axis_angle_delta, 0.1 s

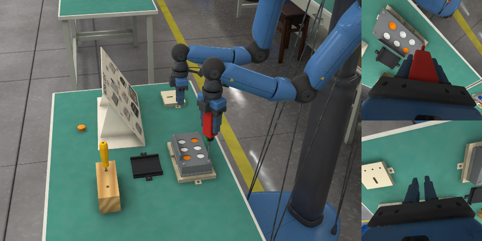R 403 -366 112, 0 0 -100, 33 94 0, 18. L 498 -7 225, -1 0 -100, -19 98 0, 46. Base. Camera 1250 1009 1089, -44 -71 -56, -85 52 1

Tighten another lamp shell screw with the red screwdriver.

right position: 0.0 0.0 0.0; rotation: 0.35 -0.94 0.02 0.1
left position: 0.0 0.0 -0.8; rotation: -0.76 0.15 -0.63 0.5; gripper: 3.6
base: 0.0 0.0 0.0
